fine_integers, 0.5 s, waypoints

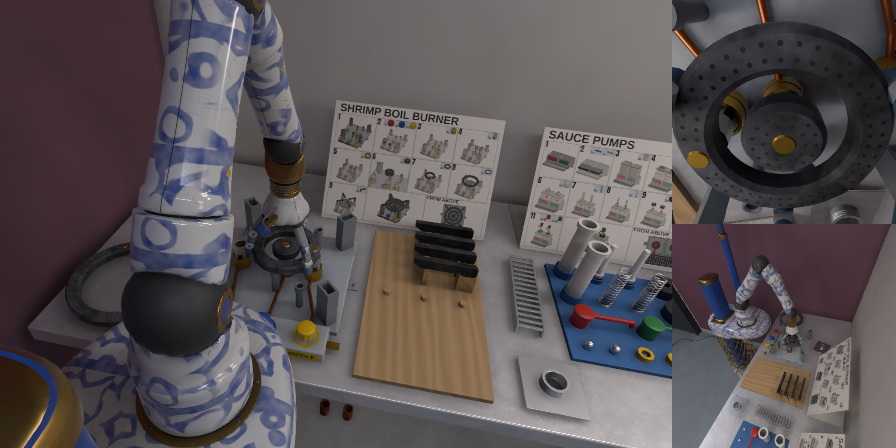R 441 -9 83, 1 1 -100, 66 75 1, 136, tips 0 -78 147, 66 38 147, -64 36 148. Base. Camera -219 -205 701, 77 11 -62, 18 -98 6
44094,-948,8297,11108,29292,141,13590,0,-7779,14679,6627,3792,14738,-6416,3629,14757,0,0,0

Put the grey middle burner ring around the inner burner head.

44101,-937,8032,11134,29362,87,14210,0,-8178,14713,6950,3931,14778,-6633,3736,14790,6,2,1
